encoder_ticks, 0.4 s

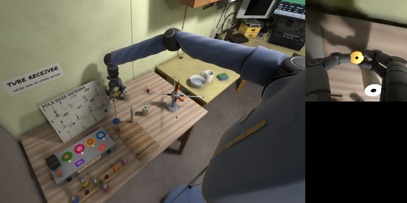R joints 83 16 -122 48 -60 15 -134, 982 -227 853, 0 -2 -100, -13 -99 1, 25, tips 0 -25 157, 15 23 160, -15 22 160. Torso joints 893. Base. Camera 251 412 1837, 35 -57 -74, -82 -57 6
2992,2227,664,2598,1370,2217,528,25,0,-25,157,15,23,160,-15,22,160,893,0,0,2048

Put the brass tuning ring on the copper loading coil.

3084,2305,694,2763,1310,2191,578,11,0,-20,155,15,18,158,-15,18,158,893,0,0,2048
